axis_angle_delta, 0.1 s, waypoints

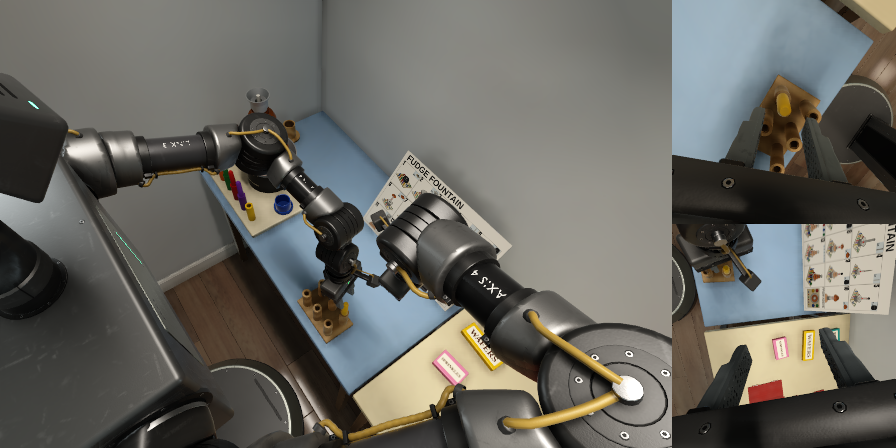R 505 -169 1226, 33 13 -94, 93 11 34, 68. L 474 -49 928, 5 -17 -98, -96 -26 0, 38. Base. Camera 182 -312 1867, 37 41 -83, 78 -63 4

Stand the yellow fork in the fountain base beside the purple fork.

right position: 0.0 0.0 0.0
left position: 0.0 -0.3 -0.4; rotation: -0.28 0.00 0.96 0.5
base: 0.0 0.0 0.0
